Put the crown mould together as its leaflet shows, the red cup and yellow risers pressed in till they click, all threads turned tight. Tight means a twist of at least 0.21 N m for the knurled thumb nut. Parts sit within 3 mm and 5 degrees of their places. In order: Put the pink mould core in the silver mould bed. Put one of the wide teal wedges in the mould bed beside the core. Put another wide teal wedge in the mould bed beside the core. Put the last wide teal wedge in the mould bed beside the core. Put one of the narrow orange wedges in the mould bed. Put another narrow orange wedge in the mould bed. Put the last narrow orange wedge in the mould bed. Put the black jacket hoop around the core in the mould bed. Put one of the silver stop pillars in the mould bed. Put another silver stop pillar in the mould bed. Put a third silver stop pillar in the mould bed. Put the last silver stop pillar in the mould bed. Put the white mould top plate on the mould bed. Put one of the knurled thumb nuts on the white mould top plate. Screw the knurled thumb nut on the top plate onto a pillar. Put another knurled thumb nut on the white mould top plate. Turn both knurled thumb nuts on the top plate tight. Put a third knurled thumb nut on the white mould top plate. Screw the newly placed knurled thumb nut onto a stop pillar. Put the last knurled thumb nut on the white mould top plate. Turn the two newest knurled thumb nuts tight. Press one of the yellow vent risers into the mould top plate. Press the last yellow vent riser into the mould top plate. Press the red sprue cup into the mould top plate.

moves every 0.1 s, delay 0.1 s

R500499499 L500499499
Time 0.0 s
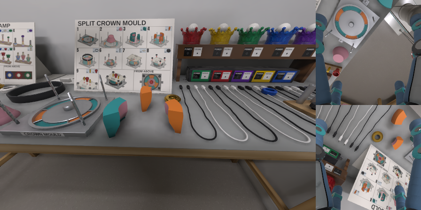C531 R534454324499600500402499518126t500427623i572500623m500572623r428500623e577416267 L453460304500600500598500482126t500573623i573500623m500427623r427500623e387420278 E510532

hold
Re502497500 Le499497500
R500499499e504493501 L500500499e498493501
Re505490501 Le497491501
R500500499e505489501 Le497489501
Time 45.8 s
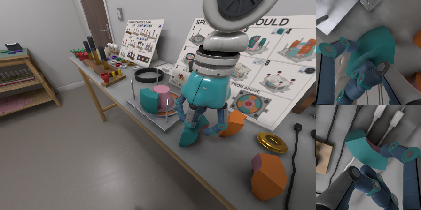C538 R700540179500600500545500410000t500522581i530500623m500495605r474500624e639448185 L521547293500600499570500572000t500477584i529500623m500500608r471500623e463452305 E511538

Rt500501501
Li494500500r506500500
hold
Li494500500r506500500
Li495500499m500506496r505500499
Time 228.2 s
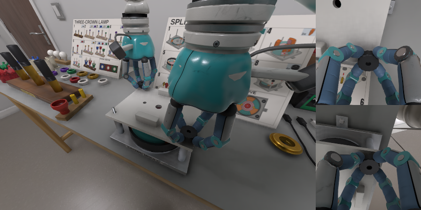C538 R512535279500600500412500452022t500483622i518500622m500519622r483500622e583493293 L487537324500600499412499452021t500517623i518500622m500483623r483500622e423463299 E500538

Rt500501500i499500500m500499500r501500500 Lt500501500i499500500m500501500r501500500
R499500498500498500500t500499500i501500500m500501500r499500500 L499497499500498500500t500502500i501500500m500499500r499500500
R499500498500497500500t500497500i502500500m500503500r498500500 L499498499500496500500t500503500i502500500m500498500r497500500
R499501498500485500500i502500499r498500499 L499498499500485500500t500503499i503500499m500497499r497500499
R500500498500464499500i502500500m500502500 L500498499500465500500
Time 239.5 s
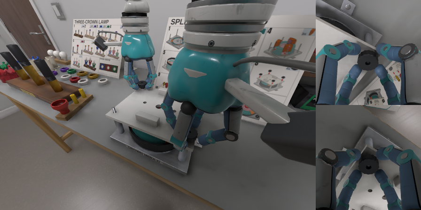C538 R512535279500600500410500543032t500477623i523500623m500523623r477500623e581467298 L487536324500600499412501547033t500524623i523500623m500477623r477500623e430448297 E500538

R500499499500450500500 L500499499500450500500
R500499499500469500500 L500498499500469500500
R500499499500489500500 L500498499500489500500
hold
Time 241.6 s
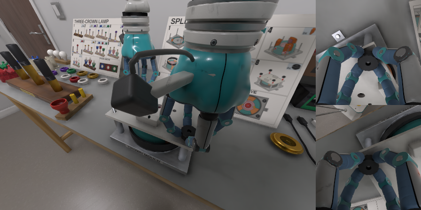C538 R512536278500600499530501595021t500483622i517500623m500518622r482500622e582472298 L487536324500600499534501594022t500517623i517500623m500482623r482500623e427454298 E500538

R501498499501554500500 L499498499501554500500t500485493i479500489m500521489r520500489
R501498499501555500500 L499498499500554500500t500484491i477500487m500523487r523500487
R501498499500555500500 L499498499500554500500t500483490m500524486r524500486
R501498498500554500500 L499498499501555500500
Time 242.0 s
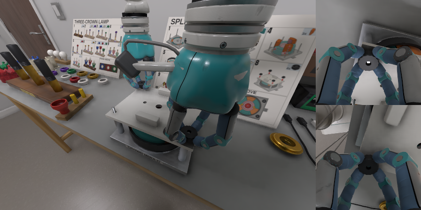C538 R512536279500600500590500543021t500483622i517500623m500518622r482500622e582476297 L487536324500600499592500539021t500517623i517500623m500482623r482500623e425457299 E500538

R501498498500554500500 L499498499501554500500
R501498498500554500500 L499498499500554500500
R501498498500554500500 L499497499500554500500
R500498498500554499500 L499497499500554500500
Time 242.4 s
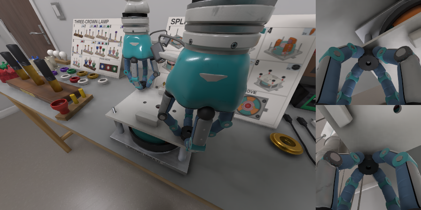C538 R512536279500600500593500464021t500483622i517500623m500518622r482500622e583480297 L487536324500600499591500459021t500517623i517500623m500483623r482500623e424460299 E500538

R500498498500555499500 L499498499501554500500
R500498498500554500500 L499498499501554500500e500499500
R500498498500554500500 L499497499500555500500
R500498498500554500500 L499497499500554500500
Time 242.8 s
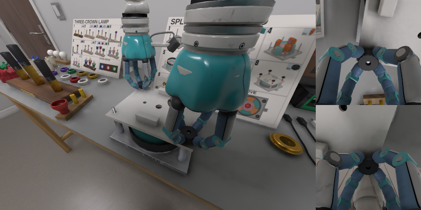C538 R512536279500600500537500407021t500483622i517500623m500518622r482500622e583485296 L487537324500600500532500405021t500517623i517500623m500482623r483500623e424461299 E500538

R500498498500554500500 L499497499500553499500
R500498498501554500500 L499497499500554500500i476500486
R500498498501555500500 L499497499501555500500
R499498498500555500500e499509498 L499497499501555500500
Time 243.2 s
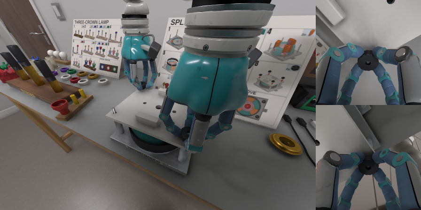C538 R512536278500600500458500409021t500483622i517500623m500518622r482500622e583490294 L487537324500600499454499411021t500517623i517500623m500482623r483500623e423463299 E500538

R499498499500551500500 L499497499500551500500
R499498499500531500500 L500497499500531500500
R499498499500511500500 L500497499500511500500
hold
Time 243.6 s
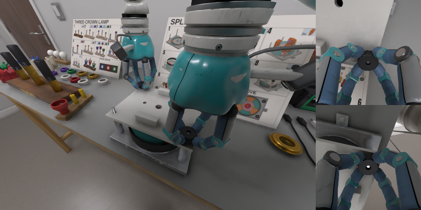C538 R512536278501600499414500448021t500483622i517500623m500518622r482500622e583492294 L487537324500600499412500452021t500517623i517500623m500482623r483500623e422464299 E500538

Lt500488494i483501491m501517491r516501491
Li483501491m501517491
Lm501517491
Li482501491m501517491
hold
L499496499
Rm500478488r522501487
hold
Lt500487494i481501490m501519490r518501491
Rt500507496i488500494m500488495r512500494 Lt500493497i490500496m501510496r509500496
R499498499500499500500t500499500i499500500m500499500r500500501 L500497499500499500500t500500499i499500500m500501500r501500500
R499498499500498500500t500499500i501500500m500501500r499500500 L500497499500498500500t500501500i501500500m500498500r499500500
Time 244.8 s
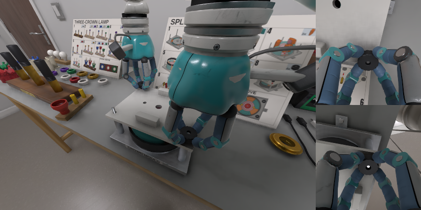C538 R512536278500600499414500449022t500483622i517500623m500518623r482500622e583492294 L487537324500600499412500452022t500517623i518500623m500482623r482500623e422464299 E500538

R500499499501497500500t500498500i502500500m500503500r497500500 L499498499500497500500t500503500i503500500m500497500r497500500
R500499499500485500500t500498499i502500499 L499499499500485500500t500503499i503500499m500496499r496500499
R500499499500465500500t500498500 L500499498500465500500i503500499
R500499499500451500500r499500500 L500499498500451500500t500502500r498500500
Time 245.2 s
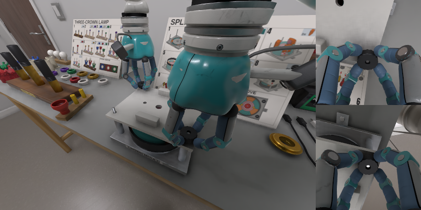C538 R512536279500600499425500434028t500480622i520500623m500521623r479500623e583490294 L487536324500600499422500437029t500521623i521500623m500478623r479500623e422463299 E500538

R500499499500446500500 L500499499500447501500i502500500m500499500e503494500
R500499499500446500500i502500500m500501500r499500500 L500499499500446501500
R501499499500446500500t500499500 L501498499500446500500t500501500r499500500
R501498499500446500500m500501500 L500499499500446500500t500501500
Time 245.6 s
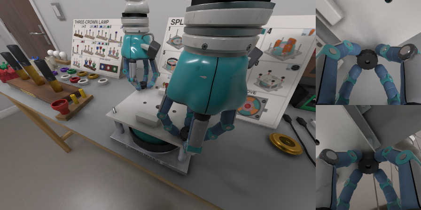C538 R512536278500600500496500400029t500479623i521500622m500522623r478500623e583485296 L487536324500600499491499400032t500522623i523500623m500477623r477500623e423461299 E500538

R500498499500446500500m500501500r499500500 L499499499500446500500
R500499499500446500500t500499500i501500500 L500498499500446500500
R500499499500446500500 L500498499500446500500
R500499499500446500500 L500499499500446500500e504493500
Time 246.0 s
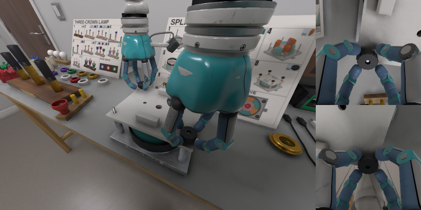C538 R512536278500600500570500429032t500478623i522500623m500522623r477500623e583481297 L487536324500600499567500426033t500523623i523500623m500477623r477500623e423460299 E500538

R500498499500446500500 L500499499500446500500
R500498499500446500500 L500498499500446500500
R500499499500446500500 L500498499500446500500
R500499499500446500500 L500499499500446500500
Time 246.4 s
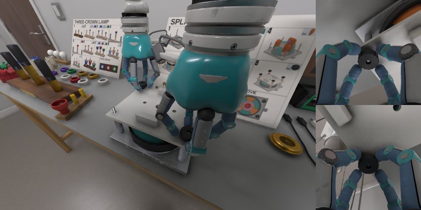C538 R512536278500600500600500503032t500477623i523500623m500523623r477500623e582477297 L487536324500600500600500498033t500523623i523500623m500477623r477500623e424457299 E500538

R500499499500446500500 L500499499500446500500
R500498499500446500500 L500498499500446500500
R500498499500446500500 L500498499499446500500
R500499499500446500500 L500498499499446500500e505491499
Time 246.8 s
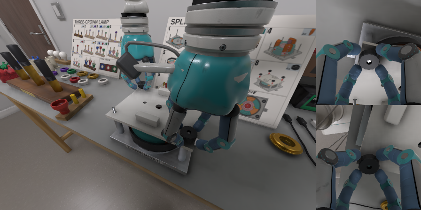C538 R512536278500600500566500575032t500477623i523500623m500523623r477500623e582473298 L487536324500600500569500572033t500523623i523500623m500477623r477500623e425456298 E500538

R500499499500446500500 L500499499500446501500
R500498499500446500500 L501498499500446501500
R500498499500446500500 L500498499500447500500
R500499499500446500500 L500498500500446500500
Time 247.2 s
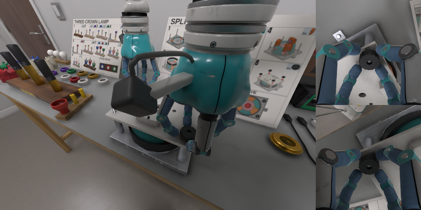C538 R512535278500600500491500600032t500477623i523500623m500523623r477500623e582470298 L487536324500600499495501600033t500523623i523500623m500477623r477500623e427452298 E500538

R500499499500446500500 L500499499500446500500
R500499500500446499500 L500499499500446500500
R500499500500446499500 L500499499500446500500
R500499499499446500500 L500498499500446500500
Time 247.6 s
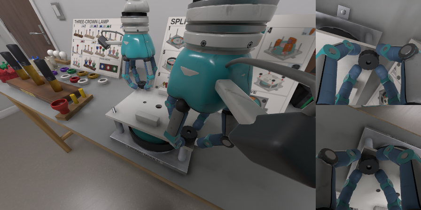C538 R512536279500600500421500561032t500477623i523500623m500523623r477500623e581468298 L487536324500600499424501564033t500523623i523500623m500477623r477500623e429449297 E500538

R500498499500446500500 L500498499500446500500
R500498499500458500500 L500499499499459500500
R500499499500480500500 L500499499499480500500
R500499499500495500500
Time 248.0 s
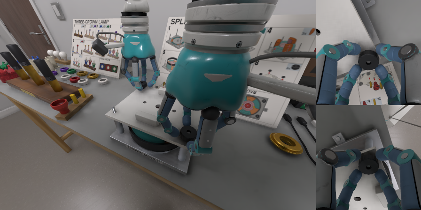C538 R512536278500600500400500498032t500477623i523500623m500523623r477500623e580466298 L487536324500600499400500503033t500523623i523500623m500477623r477500623e431446297 E500538

R500499499
hold
L500498499
hold
R500500499 L500499499
hold
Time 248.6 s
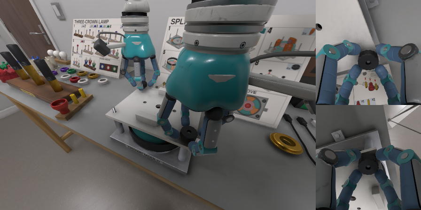C538 R512536278500600500400500496032t500477623i523500623m500523623r477500623e580466298 L487536324500600499400500501033t500523623i523500623m500477623r477500623e431446297 E500538

R500500499
L500499499
hold
Rt500503500i497500500m500497500r503500500 Lt500496500i496500500m500504500r503500500
Rt500504500m500496500r504500500 Li495500500r504500500
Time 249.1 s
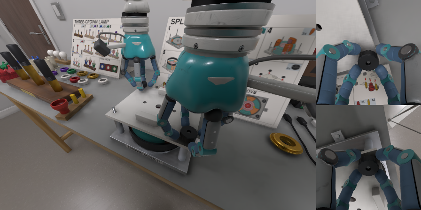C538 R512536278500600500400500496031t500478623i522500623m500522623r477500623e580466298 L487536324500600499400500501032t500522623i523500623m500477623r477500623e431446297 E500538

R500498499500501500500i496500500m500496500 L500499499501501500500t500495500m500505500r504500500
R500498499500503500500t500504500i496500500m500496500r504500500 L500499499501503500500t500495500i495500500m500505500r504500500
R500499499500507500500t500504500m500498500r499500500 L500498500500507500500t500495500i495500500m500505500r504500500
R500499499500525500500t500499501i496500501m500501500r499500500 L500498500500525500500t500499500i499500500m500501500r501500500
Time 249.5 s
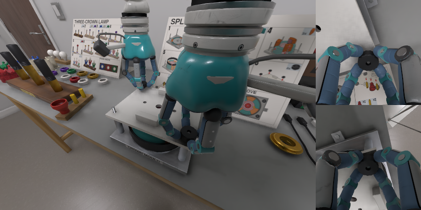C538 R512536278500600499400500502025t500482623i519500623m500520623r480500623e580466298 L487536324500600499400500507024t500518624i519500624m500481624r480500623e431446297 E500538

R500499499500544500500t500502499i497500499m500495498r505500498 L500499499500544500500t500493497i490500495m500511495r510500496
R500499500501552500500t500508496i489500495m500486494r514500494 L500499499500552500500t500487492i481500489m500520489r518500490
R500499500501554500500t500513493i484500491m500480490r519500491 L500499499500553500500t500483490i476500485m500525485r524500486
R500499499500555500500t500512494m500482491r517500492 L500498499501554500500m500524486
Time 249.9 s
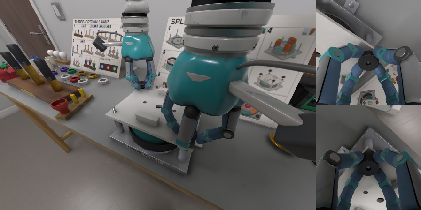C538 R512536278500600500427500568022t500482623i517500623m500518623r482500622e581469298 L487536324500600499430501571021t500517623i517500623m500482623r482500622e429450298 E500538

R500498499500554500500 L500498499501554500500i478500487r522500487
R500498499500554500500e502502500 L500498499500554500500
R500498499501554500500i483500491m500482491r517500492 L500498499500555500500
R501498499501554500500i485500492m500483492r516500493 L500498499500554500500
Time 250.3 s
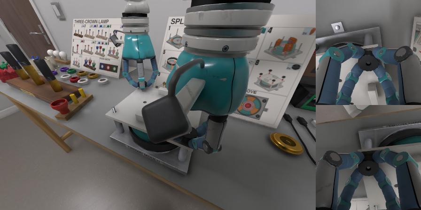C538 R512536278500600500500500600022t500483622i517500623m500518623r482500622e581471298 L487536324500600499505501600021t500517623i517500622m500482623r482500622e427454298 E500538

R501498499500554500500i483500491m500482491r517500492 L500498498500554499500e496502500
R501498499500554500500i484500492m500483492r516500493 L500498498500554499500
R501498499500554500500t500512494i482500490m500481490r518500491 L500498498501554500500
R501498499500555500500t500514493i480500488m500479488r520500489 L500498498501554500500
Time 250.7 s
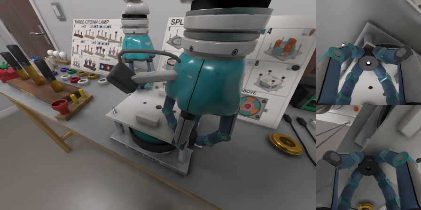C538 R512537278500600500573500569022t500483622i517500623m500518623r482500623e582475297 L487537324500600499576500565021t500517623i517500622m500482623r482500622e426456298 E500538

R501498499500555500500t500516491i478500486m500476486r522500487 L499498498500554500500
R501498498500554499500 L499498498500554500500
R501498498500554499500i478500487m501477487r522500488 L499498498500554500500
R500498498501554500500m501477487 L499498498500554500500
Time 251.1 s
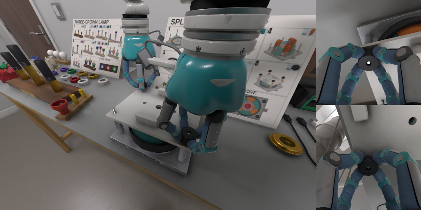C538 R512537279500600499600500493021t500483622i517500622m500518623r482500622e583479297 L487537324500600499599500489021t500517623i517500622m500483623r482500622e424459299 E500538

R500498498501554500500 L499498498500554500500
R500498498500554500500 L499498498500554500500
R500498498500554500500 L499498498501554500500
R500498498500554500500 L499497499501554500500
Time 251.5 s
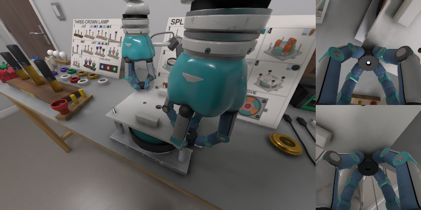C538 R512537279500600500563500423021t500483622i517500622m500518623r482500623e583484296 L487537324500600500560500420021t500517623i517500622m500483623r482500622e423461299 E500538

R500498498500555500500t500511495i485500492m501484492r515500493 L499497499500554500500
R500498498500554500500t500512494i482500490m501482490r518500491e499508498 L499498499500554500500e499500501
R500498498500554499500t500514493i480500489m501479489r520500490 L499498499500554500500
R499498498500554499500t500516491i478500487m501477487r522500487 L499497499500554500500
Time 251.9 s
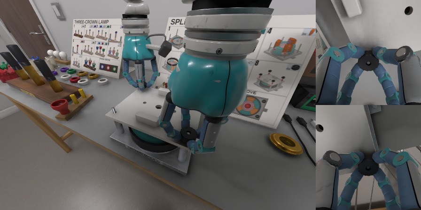C538 R512537279500600499486499401022t500483622i517500622m500518623r482500623e583488295 L487537324500600499483499402021t500517623i517500622m500482623r482500622e423462299 E500538

R499498498501554500500m501477487 L499497499500554500500
R500498498501554500500m501477487 L499497499501554500500
R499497499500551500500m501477487 L499497499501551500500
R499497499500532500500m501477487 L499497499500532500500
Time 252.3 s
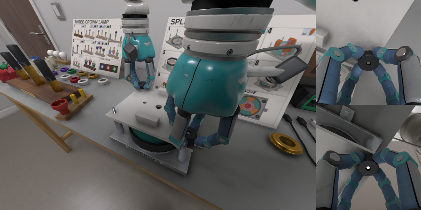C538 R512537278500600500419500441021t500483622i517500622m500518623r482500622e583493293 L487537324500600500417500444021t500517623i517500622m500482623r482500622e423464299 E500538

Rt500513493i481500489m501480489r519500490
Rt500511494i483500491m501483491r516499492
R500498499500500500500t500511495i484500492m502484492r515499493 L499497499500500500500
Rt500512494i482499490m502482490r517499491
Rt500511495i484499492m502484492r515499493
Rm502484492
Ri484499492m502484492
R499497499i484499492m502484492
Rm502484492
Rm502484492
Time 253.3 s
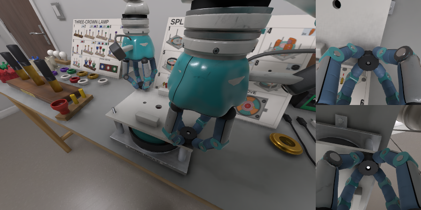C538 R512536278500600500414500449022t500483623i517500622m500518623r482500623e583494293 L487537324500600499412500452021t500517623i517500622m500482623r482500622e422464299 E500538

Ri484499491m502484492r515499492
R500497499i484499491m502484492r515499492
Ri484499491m502484492r515499492
Rt500506497i492500496m501491496r508500496 Lt500492496i488500495m500512494r511500495
R499497499500499500500t500499500i500500501m500499500r501500500 L499498499500499500500t500501500i499500500m500501500r501500500
R499498499500498500500t500498500i502500500m500501500r499500500 L499498499500498500500t500502500i501500500m500499500r499500500
R500498499500497500500t500497500i503500500m500502500r497500500 L499499499500496500500t500503500i502500500m500498500r497500500
R500499499500485500500t500497500m500503500r497500500 L500499499500485500500t500503499i503500499m500497499r497500499
R500499499500465500500t500498500 L500499499500466500500t500502500
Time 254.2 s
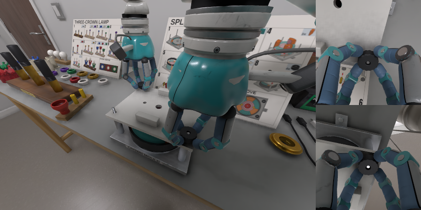C538 R512536279500600499417500444027t500480623i520500623m500520623r479500623e583493294 L487537324500600499415500447027t500520623i520500623m500479623r480500623e422464299 E500538

R500499499500451500500i502500500 L500499499500454500500r499500500
R500499499500447500500t500499500i502500500m500502500r499500500 L500499499500450501500e503494500
R500499498500446500500 L500498499500449501500t500501500i501500500
R500498499500446500500r499500500 L501498499500449500500r499500500
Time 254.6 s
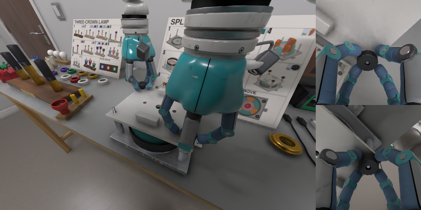C538 R512536278500600499475499403031t500478623i522500623m500522623r478500623e583488295 L487537324500600499468499405030t500521623i522500622m500478622r478500622e423462299 E500538

R500498499500446500500t500499500i501500500 L500499499500449500500
R500499499500446500500 L499499499500448500500i501500501m500499501r499500501
R501499499500446500500 L500498499500449500500t500501501
R500498499500446500500 L500498499500449500500
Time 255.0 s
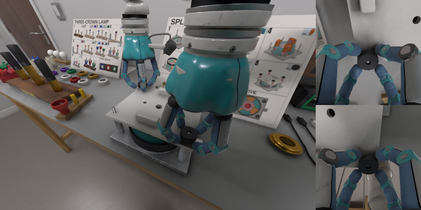C538 R512536278500600499554499416033t500477623i523500623m500523623r477500623e583483296 L487537324500600499543499410032t500522623i523500623m500477623r477500623e423461299 E500538

R500499499500446500500 L501498499500449500500
R500499499500446500500 L500498499500449500500e503494500
R500498499500446500500 L500499499500449500500
R500499499500446500500 L500499499500449500500
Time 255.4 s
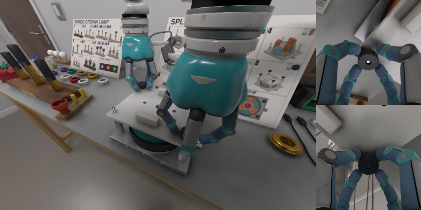C538 R512536278500600500598500482033t500477623i523500623m500523623r477500623e582479297 L487537324500600499594500466033t500523624i523500623m500477623r477500623e424459299 E500538

R500499500500446500500 L500498499500448500500
R500499499500446500500 L500498499500449500500
R500498499500446500500 L500499499500449500500
R500498499500446500500 L500499499500449501500e503493499
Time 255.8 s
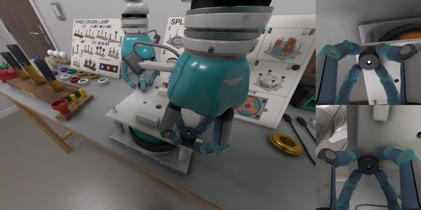C538 R512536278500600500580500560033t500477623i523500623m500523623r477500623e582475298 L487537324500600500591500542033t500523624i523500623m500477623r477500623e424458299 E500538

R500499499499447500500 L500498499499449500500
R501499499499446500500 L501498499500449500500
R500498499500446500500 L500499499500449500500
R500498499500446500500 L500499499500449500500
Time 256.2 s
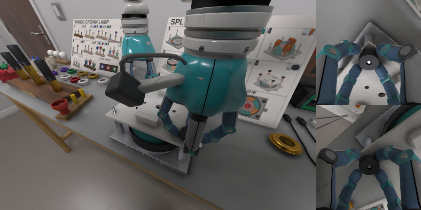C538 R512536278500600499512501599033t500477623i523500623m500523623r477500623e582472298 L487537324500600500536500593033t500523624i523500623m500477623r477500623e426455298 E500538

R500499499500446500500 L500498499500449500500e504492499
R500499499500446500500 L500498499500449500500
R500499499500446500500 L500499499499449500500
R500499499500446500500 L500499499499449500500
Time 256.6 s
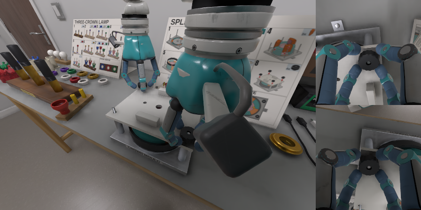C538 R512536278500600500435500576033t500477623i523500623m500523623r477500623e581469298 L487537324500600500460501592033t500523624i523500623m500477623r477500623e427452298 E500538

R500499500500446500500 L500498500500461500500
R500498499500446500500 L500498499500481501500
R500498499500458500500
R500499499500480500500
